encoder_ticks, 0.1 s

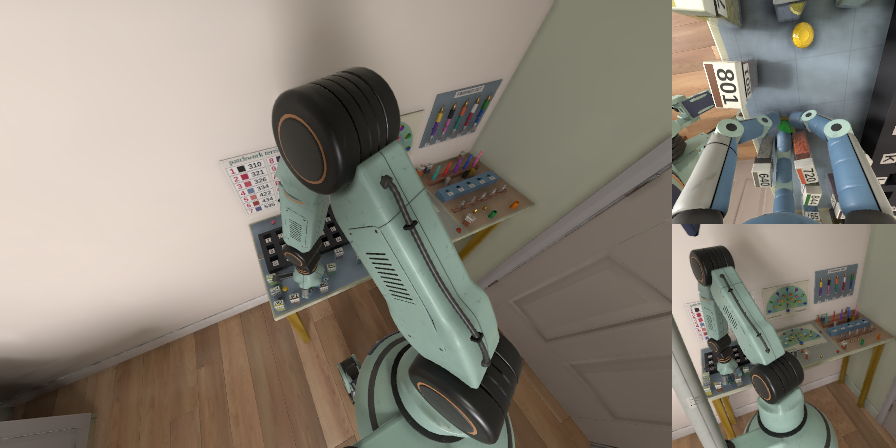R joints -22 34 130 -15 11 76, 319 139 814, 0 0 -100, 78 -63 0, 15, tips 0 -14 146, 13 8 146, -15 9 146. Torso joints 290. Base. Camera 38 179 1532, 54 -24 -81, -42 -91 0
1798,2431,3525,1872,2169,2914,15,0,-14,146,13,8,146,-15,9,146,290,0,0,2048

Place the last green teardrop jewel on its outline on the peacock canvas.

1798,2429,3527,1872,2168,2913,0,0,-12,146,11,7,145,-11,6,145,290,0,0,2048
